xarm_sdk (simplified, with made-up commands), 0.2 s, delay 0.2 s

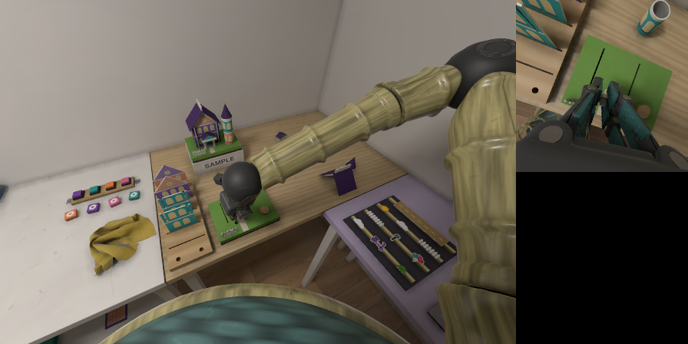R 477 110 99, 30 21 -93, 57 -82 0, 11. Base. Head 5 45. Camera 132 5 620, 71 6 -70, 8 -100 0
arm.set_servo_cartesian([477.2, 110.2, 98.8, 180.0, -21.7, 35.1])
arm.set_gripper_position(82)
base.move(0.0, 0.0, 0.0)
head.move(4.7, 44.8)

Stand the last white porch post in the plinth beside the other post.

arm.set_servo_cartesian([478.1, 108.8, 88.1, 179.7, -21.6, 35.2])
arm.set_gripper_position(53)
